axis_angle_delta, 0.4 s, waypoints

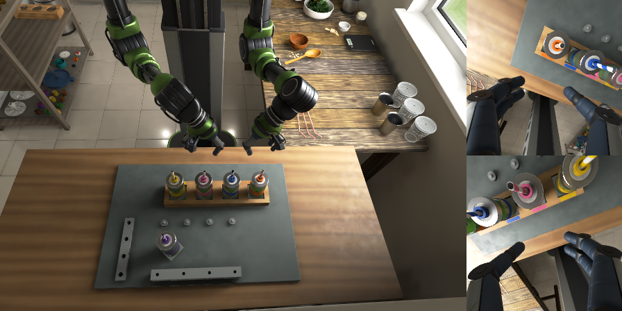R 425 44 1056, 1 0 -100, -28 -96 0, 62, tips 0 -40 145, 12 39 146, -12 40 146. L 440 231 1084, 1 0 -100, 32 -95 0, 61, tips 0 40 145, 12 -38 146, -12 -39 146. Base. Camera 890 77 1808, -50 7 -86, 4 100 6

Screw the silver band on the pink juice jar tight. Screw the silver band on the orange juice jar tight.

right position: -6.2 0.0 0.5; rotation: -0.18 0.98 0.06 0.3; gripper: 6.2; thumb: 0.0 0.0 0.0; index: 0.0 0.1 0.0; middle: 0.0 0.0 0.0
left position: -2.7 -0.1 0.6; rotation: -0.05 1.00 -0.01 0.4; gripper: 6.1; thumb: 0.0 -0.1 0.0; index: 0.0 0.0 0.0; middle: 0.0 0.0 0.0
base: 0.0 0.0 0.0
